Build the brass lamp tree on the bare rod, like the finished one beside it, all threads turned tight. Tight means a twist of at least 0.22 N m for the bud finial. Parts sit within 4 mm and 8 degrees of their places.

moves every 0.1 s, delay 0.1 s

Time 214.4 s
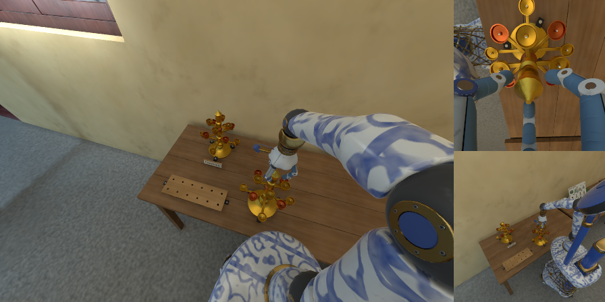C551 R550631329500600500571500570049t500468646i528516646m472516646e548531257

R500502499500446500500
R500502499500446500500
R501501500500447500500
R500501500500446500500
R500501500499445500500
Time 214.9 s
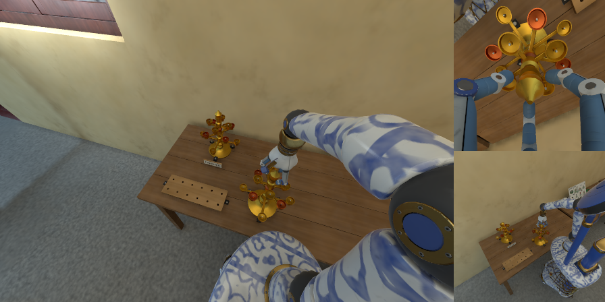C551 R550631329500600500478500598049t500468646i528516646m472516646e548531257

R500501500500446499500
R500501500500447500500
R500501500500446500500
R500501500500445500500
R500501500500446500500
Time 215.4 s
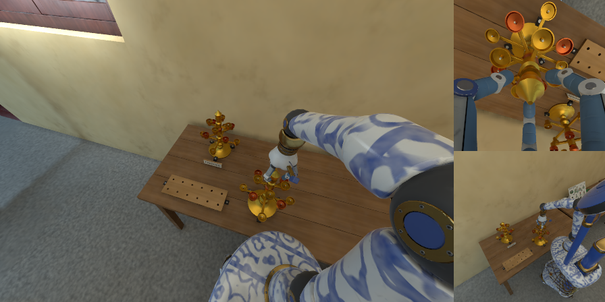C551 R550631329500600500405500532049t500468646i528516646m472516646e549531257

R500501500500446500500
R500501500500446499500
R500501500500446499500
R500501500500447500500
R501501500500451500500
